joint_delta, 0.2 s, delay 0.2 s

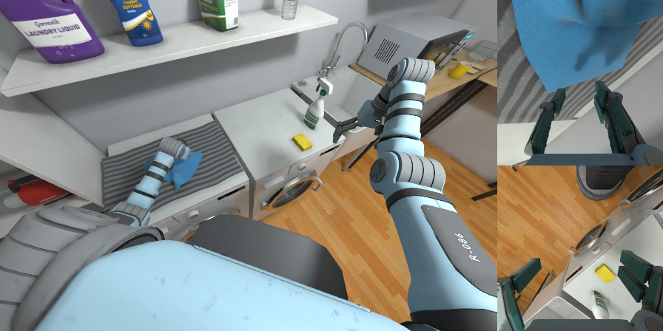R joints 70 0 45 0 -115 0, 553 -212 1126, 0 0 -100, 0 100 0, 120. L joints 9 30 92 6 -72 -1, 454 457 947, 48 38 -79, -5 91 41, 50. Torso joints 488. Camera 88 21 1556, 53 16 -83, 30 -95 0

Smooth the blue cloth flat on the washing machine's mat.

R499500503500498500500 L572414449424458752500
